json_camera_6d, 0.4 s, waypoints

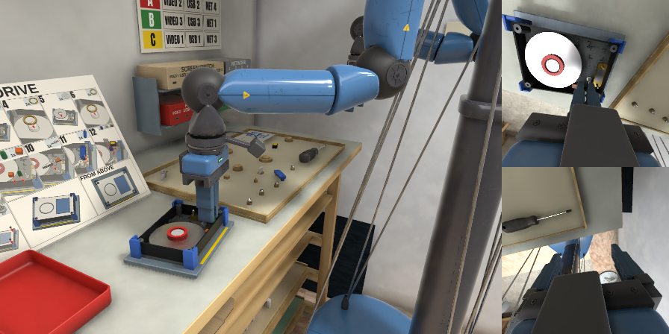R 327 -196 1107, -1 93 36, 54 -30 79, 94. L -79 85 646, -2 93 36, 29 -34 90, 8. Base. Camera 360, 2 -93 -36
{"right": {"position": [0.327, -0.196, 1.107], "rotation": [-0.843, -0.205, 0.497, 0.538, -0.296, 0.789], "gripper": 0.094}, "left": {"position": [-0.079, 0.085, 0.646], "rotation": [-0.957, -0.121, 0.263, 0.288, -0.336, 0.897], "gripper": 0.008}, "base": [0.000, 0.000, 0.000]}

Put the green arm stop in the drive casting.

{"right": {"position": [0.327, -0.196, 1.107], "rotation": [-0.843, -0.205, 0.497, 0.538, -0.296, 0.789], "gripper": 0.094}, "left": {"position": [-0.079, 0.086, 0.647], "rotation": [-0.957, -0.121, 0.263, 0.288, -0.336, 0.897], "gripper": 0.023}, "base": [0.000, 0.000, 0.000]}
